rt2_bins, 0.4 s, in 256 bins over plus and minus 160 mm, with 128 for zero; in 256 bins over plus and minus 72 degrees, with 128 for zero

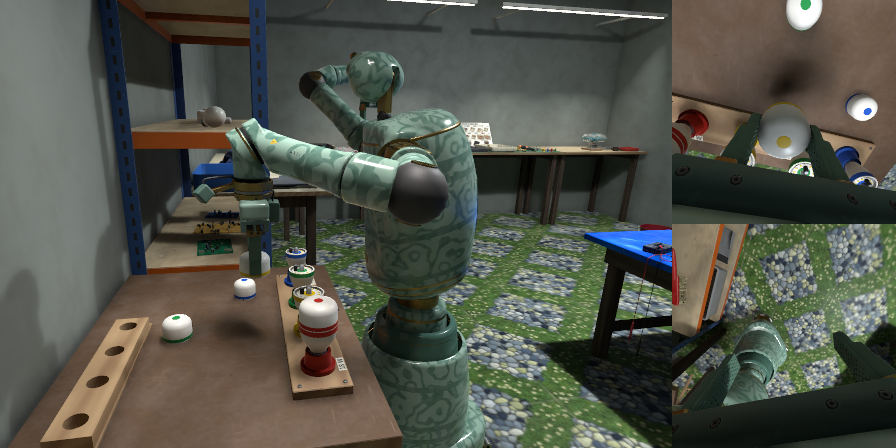R 91 -520 337, 0 1 -100, -68 -73 -1, 110. L 417 425 136, 1 0 -100, 19 -98 0, 53. Base. Camera 303 1147 411, -4 -96 -27, -100 4 2

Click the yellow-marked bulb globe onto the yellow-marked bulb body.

0 128 128 128 128 128 128 0 82 156 134 128 128 128 150 128 128 128
